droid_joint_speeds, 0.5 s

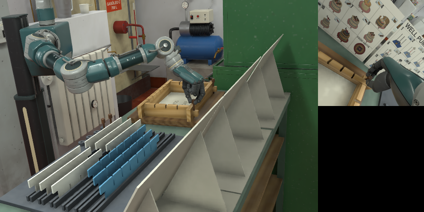R joints 73 48 -60 75 51 -74 39, 693 -325 99, -2 -1 -100, 96 -28 -2, 6, tips 14 35 124, 24 55 125, 6 56 125, -10 43 56, -22 42 51. Torso joints 657. Base. Camera 719 -1637 551, -11 94 -34, 99 9 -7

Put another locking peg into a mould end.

[-0.03, 0.00, 0.00, 0.00, -0.01, 0.03, 0.01, 1.00, 0.000, 0.000, 0.000, 0.000, 0.000, 0.000, 0.000, 0.000, 0.000, 0.000, 0.000, 0.000, 0.000, 0.000, 0.000, 0.000, 0.000, 0.000, 0.000]
